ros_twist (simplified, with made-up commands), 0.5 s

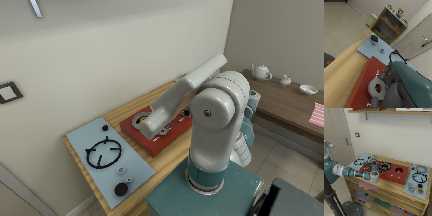R 412 -228 939, 1 3 -100, 8 100 3, 28, tips 16 18 107, 16 77 108, 6 45 63, -10 42 56, -22 42 51. Base. Camera -24 183 1558, 57 -55 -61, -71 -70 -4

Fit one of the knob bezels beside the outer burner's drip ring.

twist: {linear: {x: -0.001, y: 0.000, z: -0.023}, angular: {x: 0.00, y: 0.00, z: 0.00}}
gripper: {position: 0.013}
thumb: {thumb_x: 0.000, thumb_y: 0.000, thumb_z: 0.000}
index: {index_x: 0.000, index_y: 0.000, index_z: 0.000}
middle: {middle_x: 0.000, middle_y: 0.000, middle_z: 0.000}
ring: {ring_x: 0.000, ring_y: 0.000, ring_z: 0.000}
little: {little_x: 0.000, little_y: 0.000, little_z: 0.000}
cmd_vel: {linear: {x: 0.000, y: 0.000}, angular: {z: 0.000}}
